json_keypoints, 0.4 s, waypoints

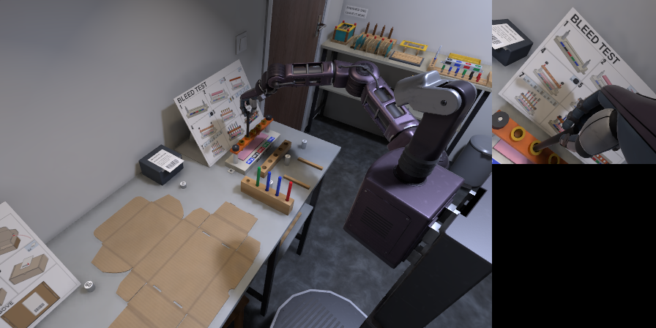R 644 -58 212, -1 0 -100, 96 28 -1, 4, tips 13 30 105, 20 47 105, 5 46 105, -8 35 50, -18 34 45. Base. Camera -58 574 843, 54 -49 -69, -65 -76 3
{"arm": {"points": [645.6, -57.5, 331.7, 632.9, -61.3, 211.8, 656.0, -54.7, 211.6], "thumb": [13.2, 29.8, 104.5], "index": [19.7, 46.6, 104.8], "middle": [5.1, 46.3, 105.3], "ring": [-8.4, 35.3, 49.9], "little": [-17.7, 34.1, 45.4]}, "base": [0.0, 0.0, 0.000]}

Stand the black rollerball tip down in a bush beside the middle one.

{"arm": {"points": [646.2, -59.4, 281.8, 634.8, -61.2, 161.9, 654.1, -55.7, 161.7], "thumb": [12.6, 35.7, 102.6], "index": [19.9, 45.1, 104.9], "middle": [4.9, 41.9, 103.1], "ring": [-8.5, 35.3, 49.6], "little": [-17.3, 34.1, 45.4]}}
